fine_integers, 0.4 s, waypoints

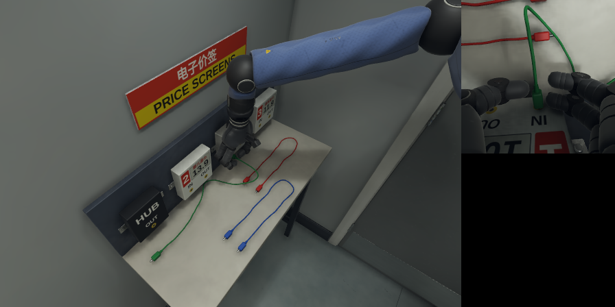R 828 -375 892, 5 0 -100, 8 100 1, 22, tips 0 -23 159, 15 21 160, -15 21 160. Camera 428 76 1597, 46 -48 -75, -73 -69 0
82768,-37488,89227,1209,30852,51,2165,0,-2280,15877,1517,2143,15977,-1517,2127,16028

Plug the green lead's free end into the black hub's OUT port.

79179,-35852,91789,1059,30848,64,2153,0,-2260,15881,1517,2201,16021,-1517,2083,16054
